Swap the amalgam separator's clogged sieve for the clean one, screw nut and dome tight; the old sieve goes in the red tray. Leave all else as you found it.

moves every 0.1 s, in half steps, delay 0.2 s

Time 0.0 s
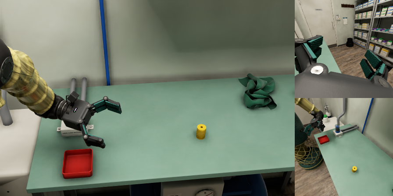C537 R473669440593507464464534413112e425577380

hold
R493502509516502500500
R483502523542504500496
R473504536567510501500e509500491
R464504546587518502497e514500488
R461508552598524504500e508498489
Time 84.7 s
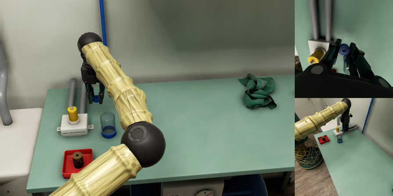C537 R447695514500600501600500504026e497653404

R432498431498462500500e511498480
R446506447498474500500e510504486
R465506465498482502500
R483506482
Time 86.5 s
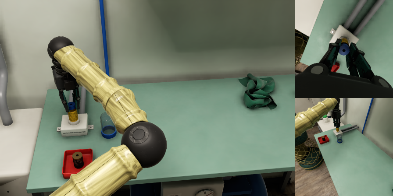C537 R428697501500600500591500541026e497653403

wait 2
R498506500500536500500e500500500
R498506500500574500500
R498506500500592500500e495478493
R498506500500598500500
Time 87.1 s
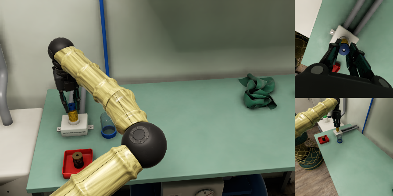C537 R428697501500600500595500531026e497652403

R500506500500602500500e493474491
R500506500500604500500
R500506500500604500500e491472491
R500506500500604500500
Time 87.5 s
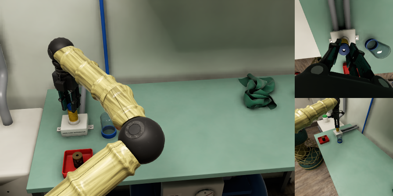C537 R428697501500600500591500460026e496646401

R500506500500606500500e489468492
R500506500500608500500
R500506500500608500500e484464490
R500506500500608500500
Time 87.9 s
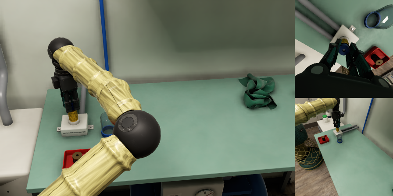C537 R428697501500600500535500406026e493639400

R500506500500606500500e482464490
R500506500500608500500
R500506500500608500500e479462491
R500506500500608500500
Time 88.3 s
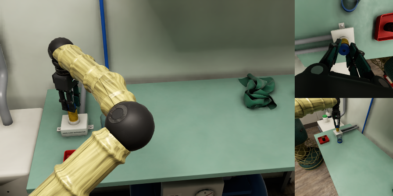C537 R428697501500600500448500415026e487628397

R500506498500608500500e473460492
R498506498500608500500
R498506498500610500500e465454493
R498506498500612500500
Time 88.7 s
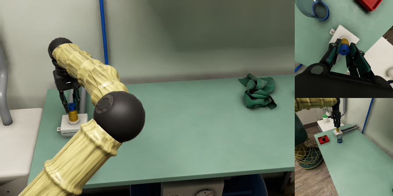C537 R428697501500600500402500480026e481619395

R498506498500612500500e457452494
R498506498500612500500
R498506500500616500500e445450496
R498504500500618500500
